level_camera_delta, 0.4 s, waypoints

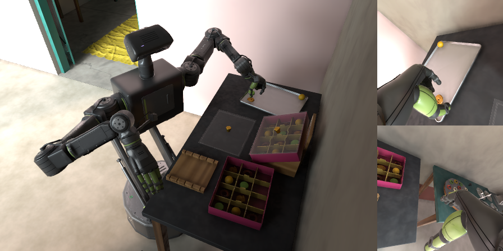R -145 815 600, 0 100 0, 61 0 -79, 96, tips 15 -12 123, 21 106 124, 4 106 125, -13 107 122, -28 104 102. L 347 949 1234, 0 100 -2, -91 -1 -42, 30, tips 15 -16 124, 15 -78 125, 7 -43 74, -10 -40 66, -21 -39 59. Base. Camera 1053, -1 69 72, 100 2 0

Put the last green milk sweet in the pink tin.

R500500500500500500500 L509553637500464501500t500500500m500500500r500500500l500500500 B500500500
